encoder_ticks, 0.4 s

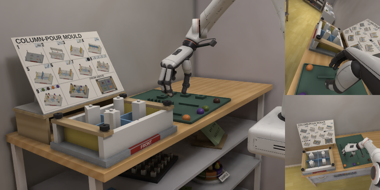R joints 24 24 103 25 71 -133, 589 -84 114, 1 0 -100, 43 90 0, 50, tips 22 31 177, 34 102 178, 9 101 178, -14 57 94, -30 55 85. Torso joints 572. Base. Camera -125 1073 426, 60 -77 -23, -79 -61 -4
2317,2322,3216,2328,2853,534,50,22,31,177,34,102,178,9,101,178,-14,57,94,-30,55,85,572,0,0,2048

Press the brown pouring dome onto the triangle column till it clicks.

2436,2342,3221,2352,2812,547,49,21,31,177,33,102,178,9,102,178,-14,57,94,-30,55,84,572,0,0,2048
